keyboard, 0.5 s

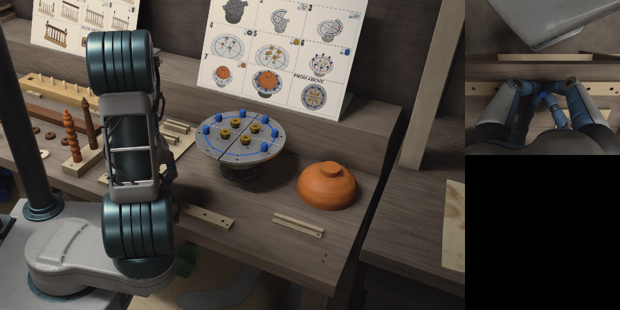R -191 755 868, 0 100 0, -31 0 95, 14, tips 0 -16 157, 17 0 157, 0 17 158, -16 0 158. Base. Camera 786, 0 60 80, 100 0 0

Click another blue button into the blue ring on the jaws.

> d7 r24 w3 x14 thumb 0 8 -4 index -12 0 -7 middle 0 -12 -8 ring 12 0 -8
